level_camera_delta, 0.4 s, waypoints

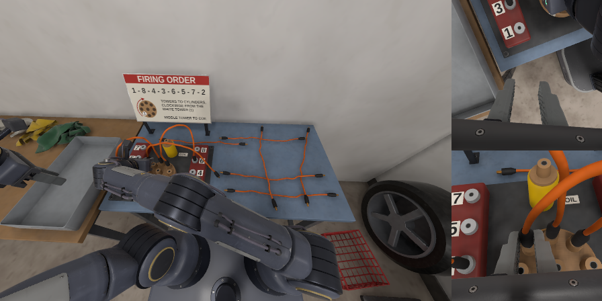R -342 561 371, 3 71 70, 100 0 -5, 16. L -483 388 196, 9 98 18, 88 0 -47, 28. Base. Head 3 53. Camera 700, 0 80 60, 100 0 0

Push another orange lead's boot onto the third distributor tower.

R500504501500500500484 B500500500
